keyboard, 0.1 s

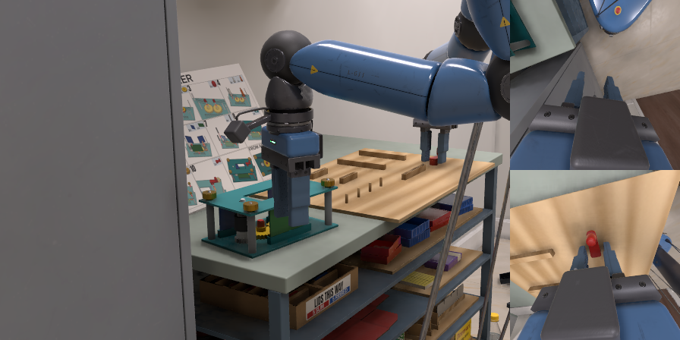R 421 423 1755, -4 100 -5, 79 0 -61, 32. L 41 323 1026, 0 100 0, 39 0 -92, 39. Base. Camera 451, -1 24 97, 100 4 0

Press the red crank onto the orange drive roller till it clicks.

R> f1
